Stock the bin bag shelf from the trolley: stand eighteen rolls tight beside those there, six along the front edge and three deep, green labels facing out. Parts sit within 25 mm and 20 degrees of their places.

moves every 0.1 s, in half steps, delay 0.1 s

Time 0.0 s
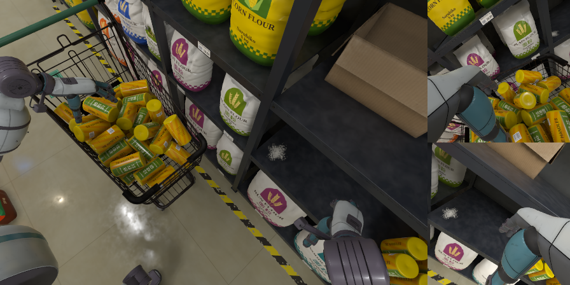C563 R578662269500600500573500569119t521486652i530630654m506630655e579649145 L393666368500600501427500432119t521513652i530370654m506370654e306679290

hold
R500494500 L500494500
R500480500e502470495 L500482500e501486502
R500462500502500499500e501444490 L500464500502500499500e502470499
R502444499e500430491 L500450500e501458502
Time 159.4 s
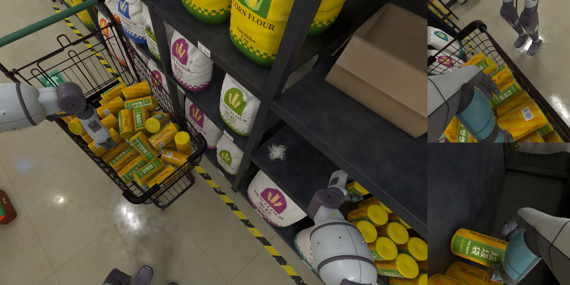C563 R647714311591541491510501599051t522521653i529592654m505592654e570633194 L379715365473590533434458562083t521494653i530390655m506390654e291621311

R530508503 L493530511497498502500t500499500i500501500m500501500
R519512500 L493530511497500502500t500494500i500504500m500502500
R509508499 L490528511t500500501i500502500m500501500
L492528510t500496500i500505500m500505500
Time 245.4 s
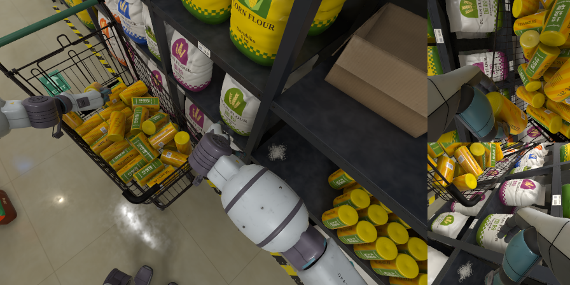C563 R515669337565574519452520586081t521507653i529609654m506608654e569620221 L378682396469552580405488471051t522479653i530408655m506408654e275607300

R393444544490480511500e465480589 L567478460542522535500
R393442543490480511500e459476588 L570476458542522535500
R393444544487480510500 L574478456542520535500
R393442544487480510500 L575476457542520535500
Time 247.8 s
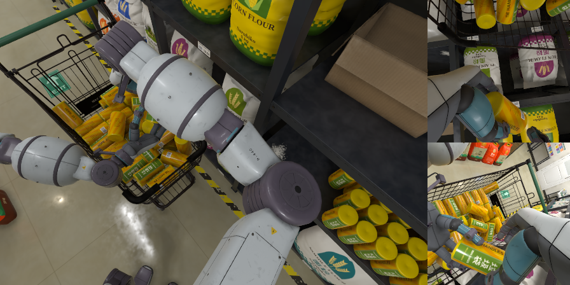C563 R445641367537589526412524541079t521508653i529607654m506608654e532607274 L447659360527442577436429469051t522479653i530408655m506408654e311638318

R515538510
R511528507
hold
R501504502
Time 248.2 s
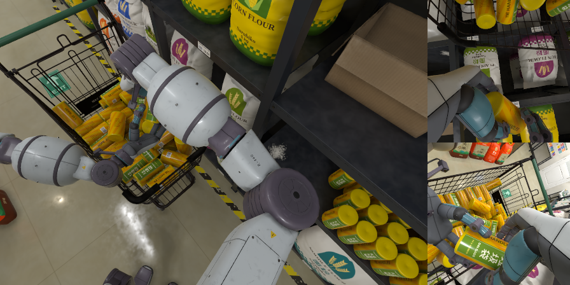C563 R449649370537589526412525541079t521508653i529607654m506608654e533612272 L447659360527442577436429469051t522479653i530408655m506408654e311638318

hold
hold
Rt500502500i500497500m500498500
Rt500505500i500494500m500495500
Rt500505500
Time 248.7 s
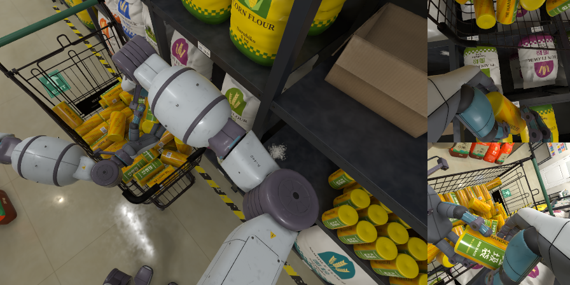C563 R449650370537589526412524541076t521509653i529605654m506607654e533612272 L447659360527442577436429469051t522479653i530408655m506408654e311638318

Rt500505500i501495500m500495500
Rt500499500i501500500m500495500
Rt500499500m500495500
Rt500501500i500499500m499500500
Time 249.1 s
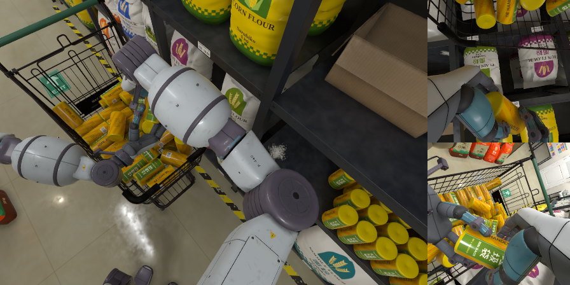C563 R449650370537589526412524541069t521512653i530602654m506601654e533612272 L447659360527442577436429469051t522479653i530408655m506408654e311638318

Rt500511500i500493500m500499500
Rt501521498i499488499m500496499
Rt501525497i499484498m501493498
Rm500492498
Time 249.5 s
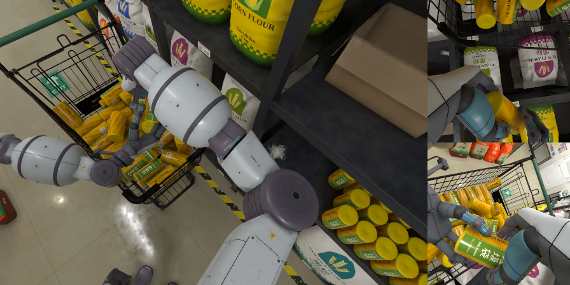C563 R449650370537589526412524541063t521516653i530600654m506600654e533612272 L447659360527442577436429469050t522479653i530408655m506408654e311638318

Rt502523497i500482498m500490498
Rt502523497m500490499
Ri500483498
hold
L500500500t502482497i499513497m499503499
Lt500494499i500505499m500501500
R502500499 L499500498t500501500i500501500m501500500
Li500501500m501499500
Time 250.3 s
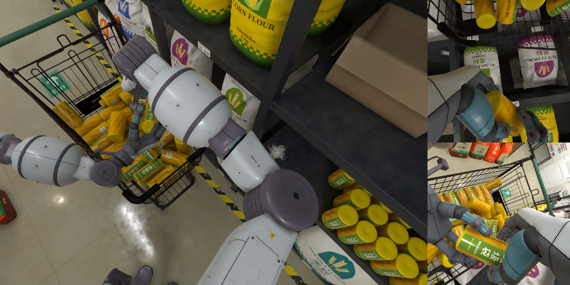C563 R449650370537589526412524541056t521520653i530596654m506596654e533612272 L447659360527442577436429469053t522480653i531405655m506409654e311638318

L499500498i500501500
Lt500499500i500501500m500499500
Lt500501500i500499500m500497500
L499500498t499505500i499495500m500492500
Lt499509499i499491499m500487500
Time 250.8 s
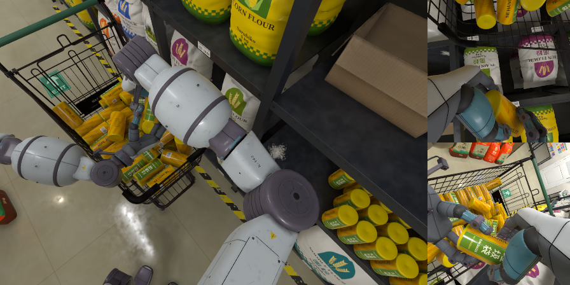C563 R449650370537589526412524541053t522521653i530595654m506595654e533612272 L446659360527442577436429469059t522484653i531402655m506405654e311638317

Lt499511499i499488499m499486500
L501502497t500510500i499488499m499488500
Lt500507500i500492500m500492500
L498504497i500497500
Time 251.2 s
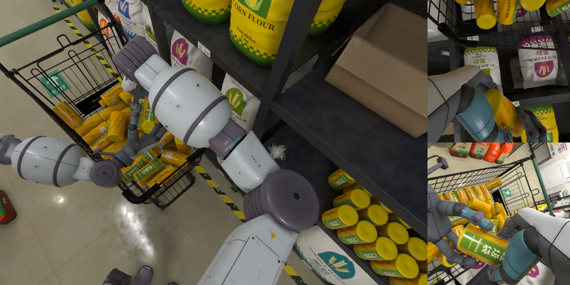C563 R449650370537589526412524541053t522521653i530595654m506595654e533612272 L446659360527442577436429469083t521494653i530390654m506391654e311638317

L493514481t500501500
R502498499 L486530462498500501500
R518508487503504498500 L477550442495498499500
R538516475507508496500 L470564439489496493500e492532475
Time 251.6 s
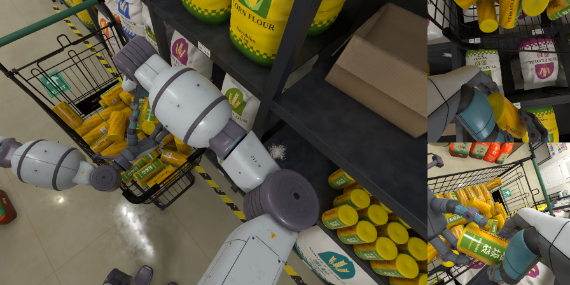C563 R449650370537589526412524541053t522522653i530595654m506595654e533612272 L445662356527443577436429470090t521497653i530387654m506387654e310640316

R562530460509512492500 L471574459474492483500e495532477
R580536451513516490500 L475572489460486477500e498526480
R594546443516518488500 L476568507452484475500e498518485
R602550436518520487500 L476564514451482473500e494510487
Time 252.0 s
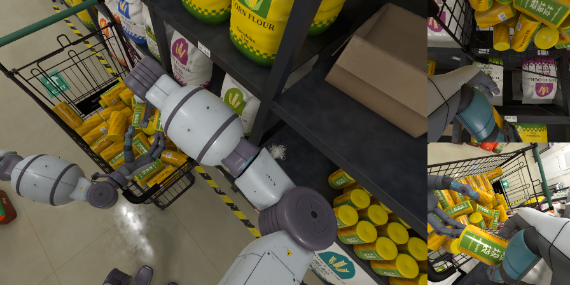C563 R462656363544585529417526550053t522522653i530595654m506595654e543616262 L438677348517455588430431479090t521497653i530387654m506387654e309646311

R605554434517522485500 L474558523450482474500e490502492
R603550435517522485500 L475548529450482474500e486490497
R602554436515520486500 L473544533450484474500e482482501
R603552438517520485500 L476538538450484474500
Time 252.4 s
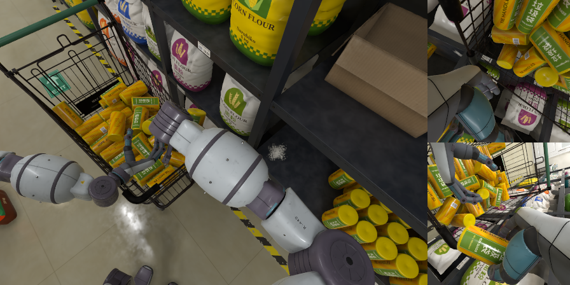C563 R487668348558575532430525567053t522522653i530595654m506595654e560623237 L432693354497493600418443494090t521497653i530387654m506387654e306646309

R604556437516522483500e538522405 L475536543447482478500
R604552437516522483500e532516406 L475530548448482480500
R604552437516522483500e528516406 L475526552448484480500
R603556435516520483500e523520407 L472528554447484478500
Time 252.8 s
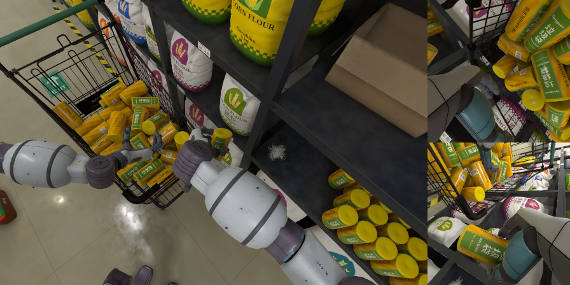C563 R511679335570564530445523580053t522522653i530595654m506595654e567628216 L426702363487531594410456502090t521497653i530387654m506387654e302639311

R604552437516520483500e518518410 L472522559447484478500
R604552437516522483500e512514416 L473518563446484481500
R601552439515520482500t500519497e509512422 L475514567447484483500
R600552442513520483500e504510430 L476510568447486483500
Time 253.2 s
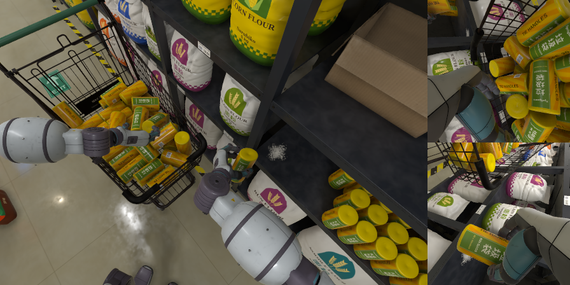C563 R531689323580554526459519589053t522522653i530595654m506595654e570630201 L421708373484562577405470505090t521497653i530387654m506387654e299631313

R595552445514520485500e502510438 L475510567449486484500
R590544448514518485500e501508448 L476504568452486487500
R587548447512516486500e500510453 L477506570453488488500e523500519
R590546448511518484500e499508459 L480498575452488487500e534530510
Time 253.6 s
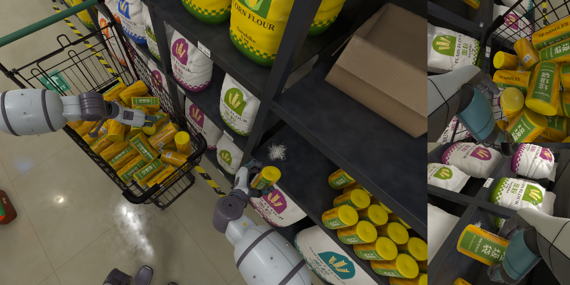C563 R552699311589542519474513596053t521522653i530595654m506595654e571632188 L416711386486587548402482503090t521497653i530387654m506387654e301622319

R592546447513518483500e495510465 L480494575452488487500e546534514
R599548443513520483500e495512468 L482492574456490489500
R603552447513520483500e494514475 L484494566462492490500
R611544471512516486500 L488492554469492491500
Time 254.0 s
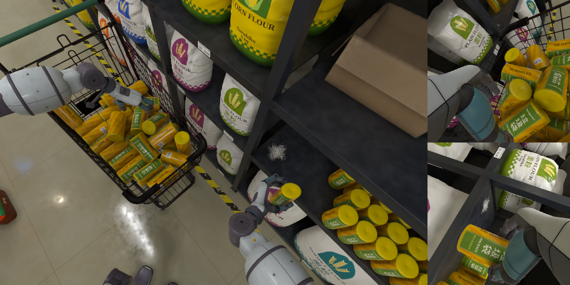C563 R575710298596528508490505599053t521522653i530595654m506595654e570635178 L411711402493599511400493499090t521497653i530387654m506387654e313629324

R615536501508512490500 L492492540478494495500
R612526535 L494500518
R602516557e496504544 L499500505498498501500
R590508560500500500500e498502548
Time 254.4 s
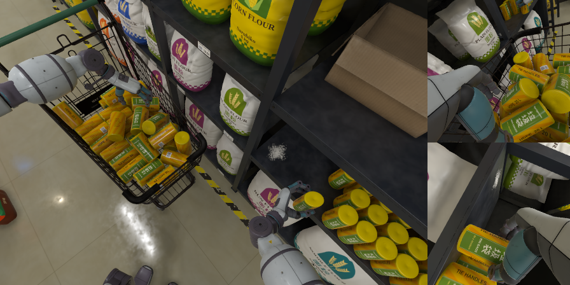C563 R597717298598522502498500600053t521522653i530595654m506595654e569637180 L410709409497600498400497497090t521497653i530387654m506387654e319630326

R574506553e495504543
R557510540e496506533
R542498531
R520502514
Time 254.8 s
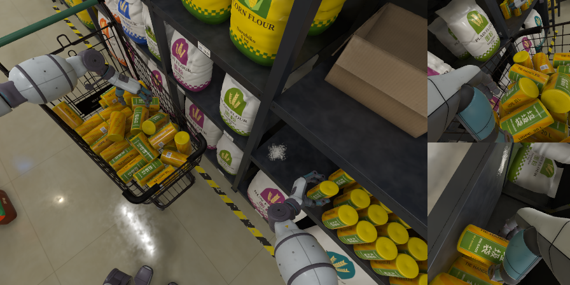C563 R614719309598521502498500600053t521522653i530595654m506595654e568638189 L410709409496600498400496496090t521497653i530387654m506387654e319629326

hold
R497496502
hold
hold
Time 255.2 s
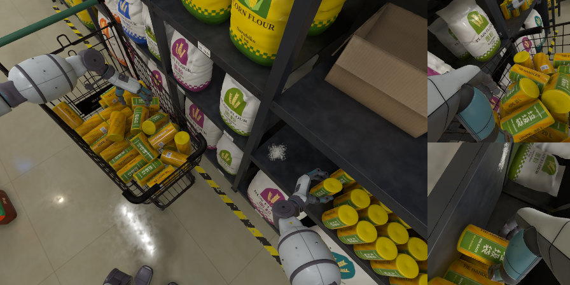C563 R616719311598522502498500600053t521522653i530595654m506595654e568638191 L409709409496600498400496496090t521497653i530387654m506387654e319630326

R515500502498500501500 L498514501499500498500t500498500i500503500m500501500
R530500503496500505500 L496528500t500494500i500506500m500505500
R539500502494500506500 L495536499t500491500i500509500m500508500
R539502502494500506500 L496534498t500489500i500510500m500510500
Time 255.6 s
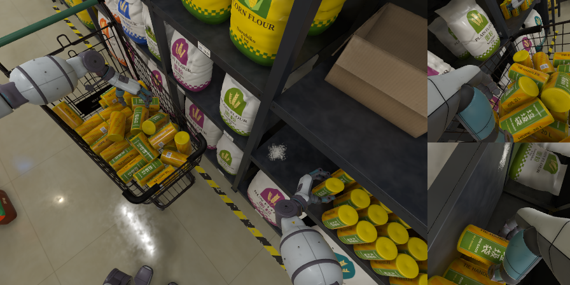C563 R619719312597523502498501600053t521522653i530595654m506595654e568638191 L409712409497600497400497496086t521496653i530389654m506388654e320631326

R531508500 L496534498499500498500t500495500m500511500
R521512499 L496534498t500496500i500506500m500505500
R509510499 L496534500t500497500m500504500
L497534499t500496500
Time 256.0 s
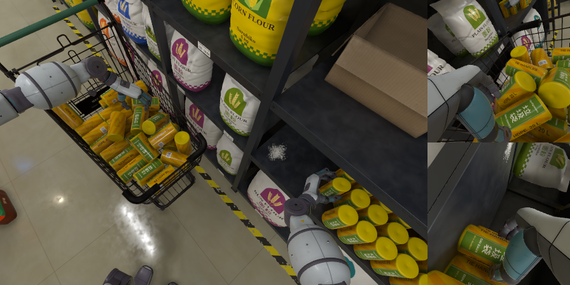C563 R626721312597525501498504600053t520522653i530595654m506595654e569637192 L408719408498600497400498496066t522487653i530399654m506400654e322635325

L500534500t500498500i500502500e512508500
L502532499t500491500i500506500m500503500
L502530499t500500501i500500501m499500500
L499530498t500494500i500503500m500502500
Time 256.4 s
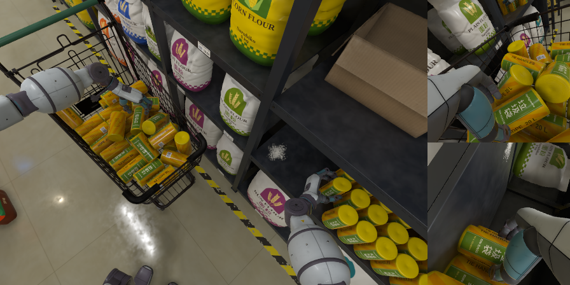C563 R626721312597525502498503600053t520522653i530595654m506595654e568637192 L408727408498600497400498496059t522482653i530403654m506402654e325637325

L500518500t500503500i500497500m500499500
Rt504519497
hold
hold
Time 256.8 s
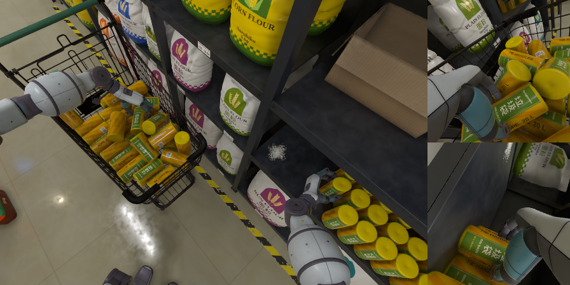C563 R626721312597525502498503600053t520522653i530595654m506595654e568637192 L408731408498600497400498496058t522481653i530403654m506402654e326639324

hold
hold
R502506499
L504498502
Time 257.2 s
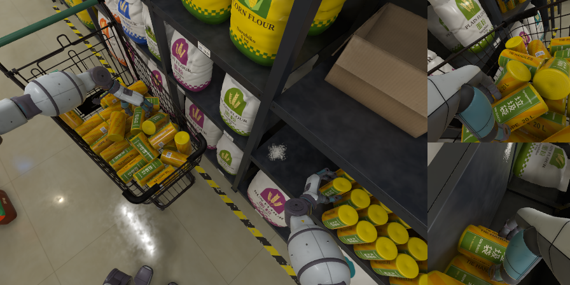C563 R626721312597525502498503600053t520521653i530595654m506595654e568637192 L408731408498600497400498496060t521482653i530402654m506402654e326639324

hold
hold
hold
L500502500t500502500i500498500m500498500
L500504500t500505500i500495500m500495500
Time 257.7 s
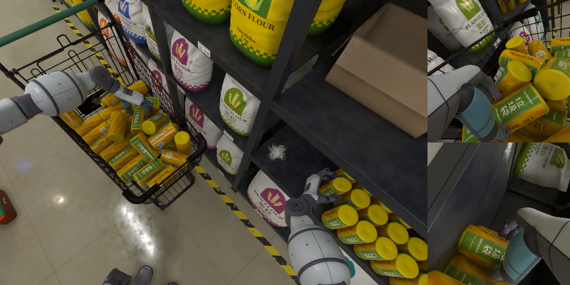C563 R626721312597525502498503600053t520521653i530595654m506595654e568637192 L408731408498600497400498496060t521482653i530402654m506402654e326639324

L500506500t500508500i500492500m500492500
L500510500t500510500i500490500m500491500
L500512500498500501500i500493500
L500512500
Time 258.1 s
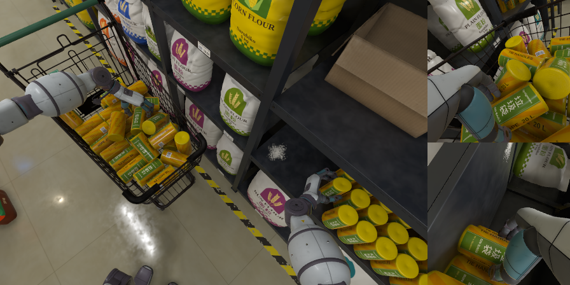C563 R626721312597526502498503600053t520521653i530595654m506595654e568637192 L408732408498600497400498496078t521491653i530393655m506393654e327640324

L500512500500498500500
L499514498i500498500
L499512498
L502512499i501497500
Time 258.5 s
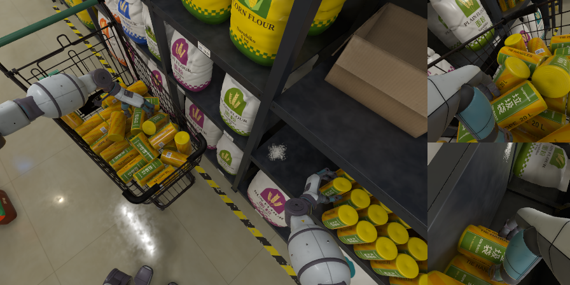C563 R626721312597525501498503600053t520521653i530595654m506595654e568637192 L407735408498600496400498495082t521494653i529392655m506391654e327641324

L502514499
L502514499499500503500
L501514497i501497500
L503514498
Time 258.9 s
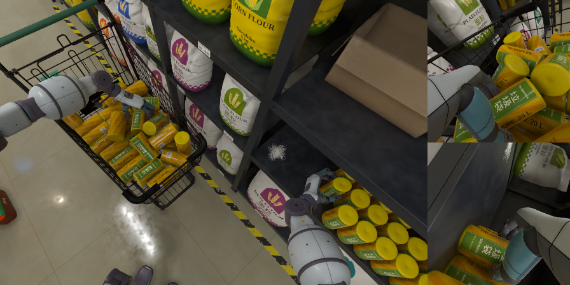C563 R626721312597525501498503600053t520521653i530595654m506595654e568637192 L407737407497600496400497495082t521494653i530392655m506391654e328642323

L503516498i501496500
L503512498
hold
hold
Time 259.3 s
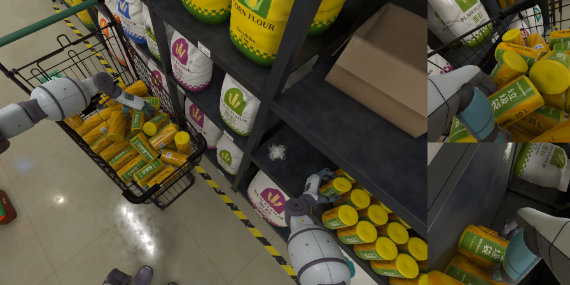C563 R626721312597525501498503600053t520521653i530595654m506595654e568637192 L407739407497600496400497495082t521494653i530391655m506391654e329643323

L504500500500500500500
hold
Rt504519497
hold
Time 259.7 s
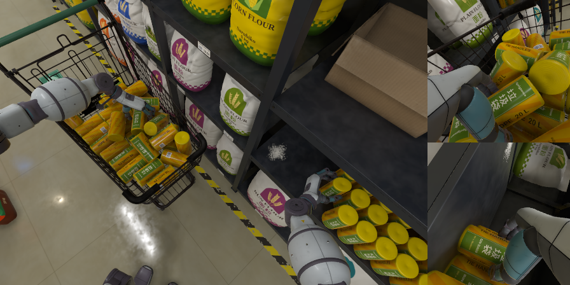C563 R626721312597525501498503600053t520521653i530595654m506595654e568637192 L407739407497600496400497495083t521494653i530390655m506391654e329643323

hold
hold
R501502502500500500500
hold
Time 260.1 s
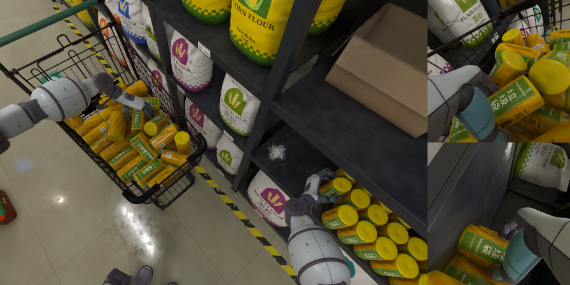C563 R626721312597525501498503600053t521521653i530595654m506595654e568637192 L407739407497600496400497495083t521494653i530390655m506391654e329643323

hold
Li500497499
hold
Rt502515498i500490499m500497500 Lt500498500i499500500m500502501
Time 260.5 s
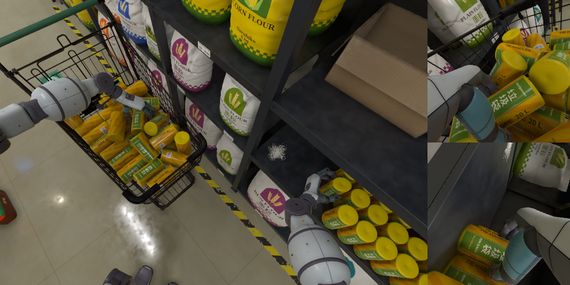C563 R626721312597525501498503600053t522521653i530595654m506594654e568637192 L407739407497600496400497495083t521494653i530390654m506391654e329643323

Rt501505500i500496500m500499500 Lt500494500i500505500m500505500
Rt500499500i500501500m500501500 Li500507500m500505500
Lt500495500m500505500
R502502499i500501500m500501500 Lt500496500i500506500m500505500
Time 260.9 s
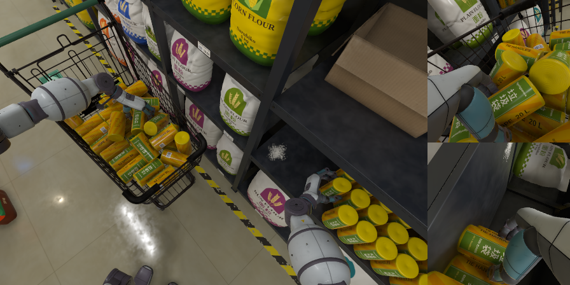C563 R626721312597525501498503600057t522518653i530596654m506596654e568637192 L407739407497600496400497495072t521489653i530396654m506396654e329643323

Rt500501500m500501500 Lt500496500i500506500m500505500
Rt500499500i500502500m500503500 Lt500499500i500501500m499500500
Rt500494500i500506500m500507500 Lt500490500i500505500m500502500
Rt500490500i500511500m500511500 Lt501481498i500510499m500504499
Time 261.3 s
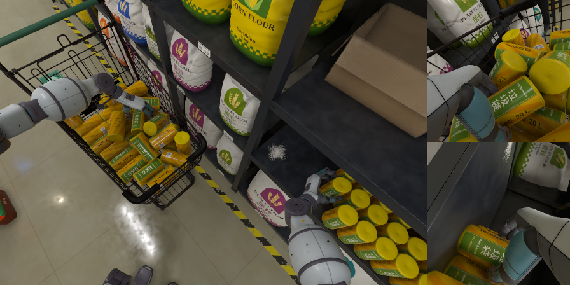C563 R626721312597525501498503600061t521517653i530599655m506598654e568637192 L407739407497600496400497495070t522488653i530398654m506398654e329643323

Rt500489500i500511500 Lt501475498i500515499m500507499
Rt500494500i500505500 Lm500507499
Rt500499500 Lt501476497i500518499m500510499
R497500499 L500498500i500517498
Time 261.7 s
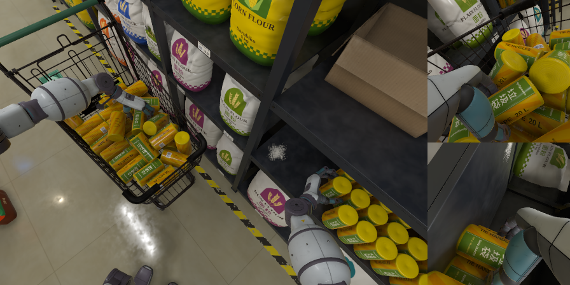C563 R626721312597525501498503600081t521507653i530609655m506608654e568637192 L407739407497600496400497495061t521483653i530401655m506401654e329643323

R481500495 L500482500
R458496493 L500460500
R429488491 L500430500
R408482488 L495408496t502476496i499517497m500510498
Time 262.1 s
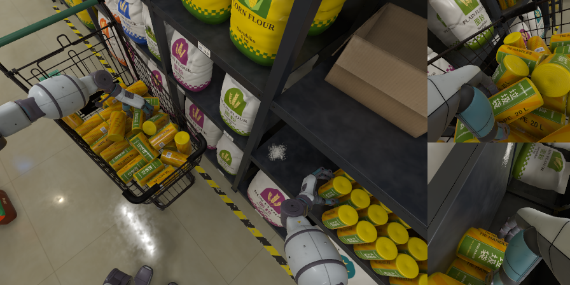C563 R620720311597526502497503600080t521508653i530609655m506608654e569637191 L408734407497600496400497495056t521480653i530404654m506403654e327641323

R391480470e503494475 L484390489e437446501
R383478454e505490466 L480380479501496497500e423440493
R384462458503502510500e509486464 L491376473499490491500e421446485
R389442476507504524500e511480468 L510376470500482484500e427456479
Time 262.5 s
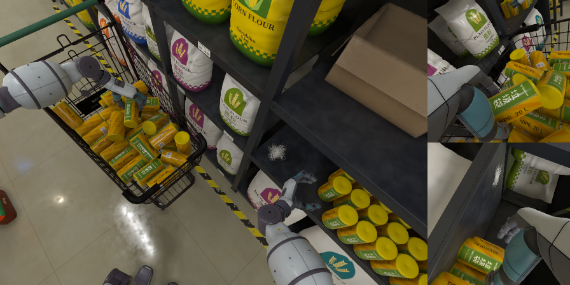C563 R597716304596527502497503600080t521508653i530608655m506608654e569636185 L405710404498600498400498493053t520479653i530406654m505406654e314631323

R404418504513506537500e515468479 L524376474501478478500e434458477
R413404527518506545500e515462491 L531376474502476476500e439458476
R414402543517506548500 L535382469502472473500
R409408546516506546500 L538388463501468471500
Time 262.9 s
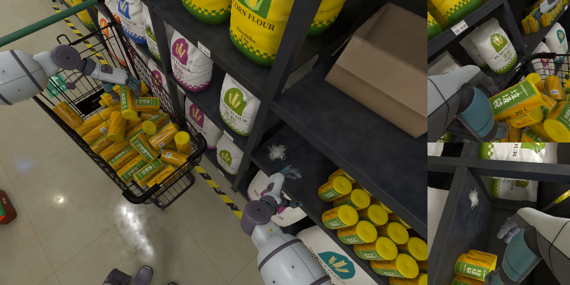C563 R576699306585552503501492600080t521508653i530608655m506608654e572630180 L411684398514599501404513477052t520479653i529406654m505406654e299621318

R403412549517506544500 L542390461502466468500t504477496m501506499
R402418547516506542500e500494539 L543394460503464466500
R412432544513506537500e500496542 L543418460501466467500
R423440539510504532500e497502542 L540436462502470468500e475504473
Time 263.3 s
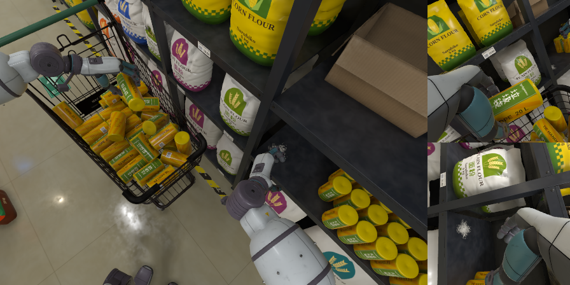C563 R552680316563577508509482598080t521508653i530608655m506608654e573627187 L422659389537592511421537452052t521479653i530406654m506407654e286612310

R428450536509504527500e494508541 L539452465501472471500e485540472
R430450535510504524500e494510544 L538462466500472472500e496562470
R432452534508504525500e490510546 L536468467501472474500
R427454535508504525500e488512549 L536478467501472474500
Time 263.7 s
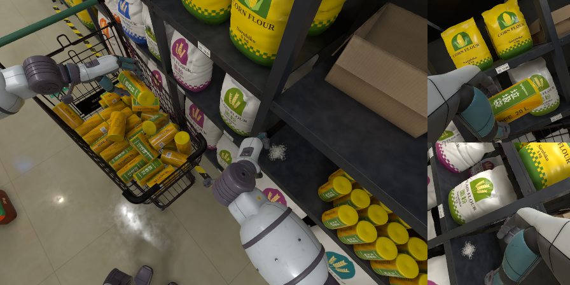C563 R536670324547587512516479596080t521508653i530608655m506608654e572629196 L430650382551584520441551438052t521479653i530406654m506407654e285624304

R422450538508506525500e483514557 L540486466501470471500e527608460
R415448542509506527500e478518565 L543500462500470469500e542624454
R407444547510506529500e473520572 L544514464500470469500e559644439
R398444548510506532500e467522581 L540534466499470471500e571652424
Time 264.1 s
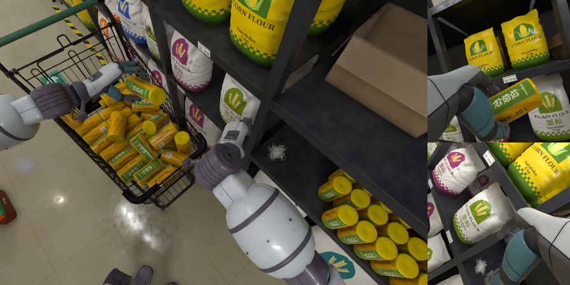C563 R517659333529594516525476594080t521508653i530608655m506608654e567633210 L440648375562571532467561428052t521479653i530406654m506407654e293649294

R393442551510506532500e459524588 L534538470499474475500e573634423
R392442553510506529500e454522591 L526532477500480481500e565608430
R392446553510506529500e448522592 L517520485500488488500
R389448553510506529500e441520592
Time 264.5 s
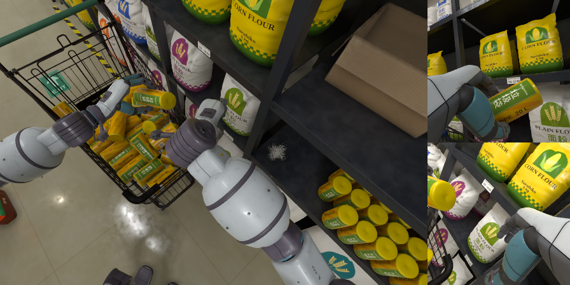C563 R493647344508597522534477591080t521508653i530608655m506608654e557638229 L445654371566562542488564424052t521479653i530406654m506407654e306671281

R388450551509506527500e434520589
R389452553508506525500e429516587
R398460548507506524500e431514579 L500502500
R411464542507504519500e438510568
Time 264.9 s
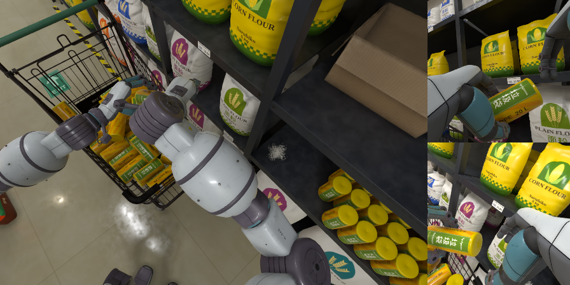C563 R469637355490596527543479588080t521508653i530608655m506608654e542641248 L445654371566562542488564424052t521479653i530406654m506407654e306672280

R431472532505504516500e449508552
R447478525506504513500e462504537
R469488514e476504519
R489494504502500503500e491502505
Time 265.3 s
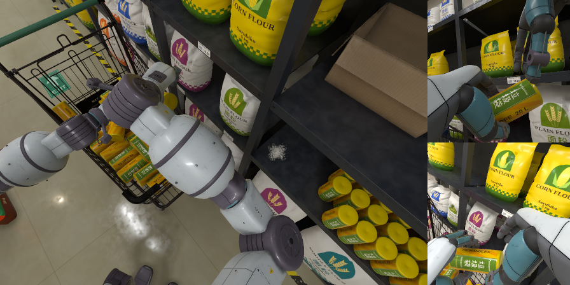C563 R457632360482594530547481586080t521508653i530608655m506608654e534642256 L445654371566562542488564424052t521479653i530406654m506407654e306672280

hold
hold
hold
hold
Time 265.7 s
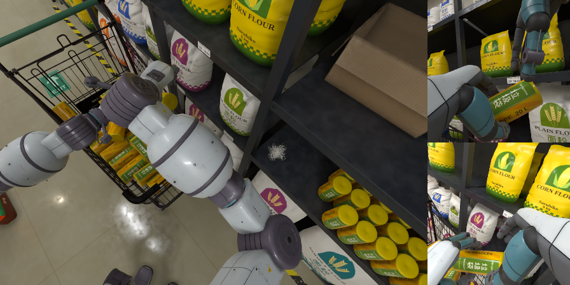C563 R457632360482593531547481586080t521508653i530608655m506608654e534642256 L445654371566562542488564424052t521479653i530406654m506407654e306672280

L497498499
hold
hold
hold
R500506500500496493500t500501500i500499500
